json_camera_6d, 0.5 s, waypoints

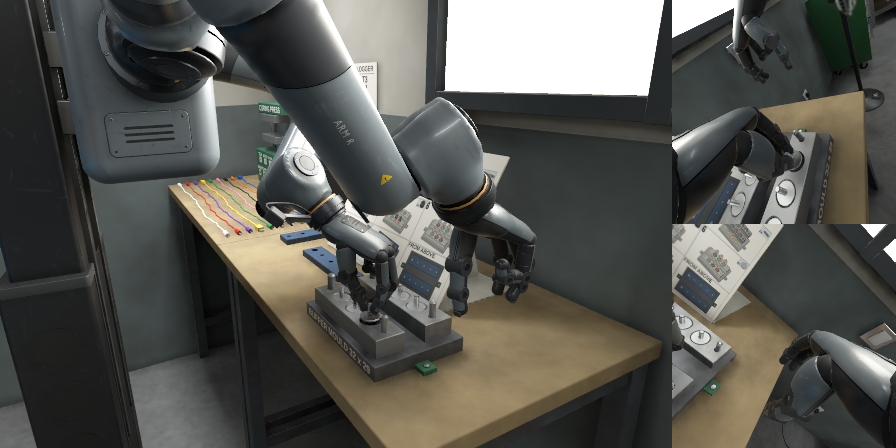R 181 87 572, 3 95 30, 86 -17 49, 60, tips 16 8 124, 27 85 124, 6 85 125, -13 40 66. L 50 118 703, 11 97 23, -93 2 36, 0, tips 17 -40 123, 24 -57 125, 6 -51 123, -14 -43 56. Base. Camera 409, -3 -95 -30
{"right": {"position": [0.181, 0.087, 0.572], "rotation": [-0.516, -0.241, 0.822, 0.856, -0.174, 0.486], "gripper": 0.060, "thumb": [0.016, 0.008, 0.124], "index": [0.027, 0.085, 0.124], "middle": [0.006, 0.085, 0.125], "ring": [-0.013, 0.040, 0.066]}, "left": {"position": [0.050, 0.118, 0.703], "rotation": [-0.346, 0.256, -0.903, -0.932, 0.015, 0.362], "gripper": 0.000, "thumb": [0.017, -0.040, 0.123], "index": [0.024, -0.057, 0.125], "middle": [0.006, -0.051, 0.123], "ring": [-0.014, -0.043, 0.056]}, "base": [0.000, 0.000, 0.000]}

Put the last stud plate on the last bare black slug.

{"right": {"position": [0.181, 0.087, 0.572], "rotation": [-0.516, -0.241, 0.822, 0.856, -0.174, 0.486], "gripper": 0.060, "thumb": [0.016, 0.008, 0.124], "index": [0.027, 0.085, 0.124], "middle": [0.006, 0.085, 0.124], "ring": [-0.013, 0.040, 0.066]}, "left": {"position": [0.051, 0.124, 0.705], "rotation": [-0.346, 0.256, -0.902, -0.932, 0.016, 0.362], "gripper": 0.000, "thumb": [0.020, -0.048, 0.120], "index": [0.023, -0.048, 0.122], "middle": [0.006, -0.051, 0.123], "ring": [-0.013, -0.043, 0.056]}, "base": [0.000, 0.000, 0.000]}
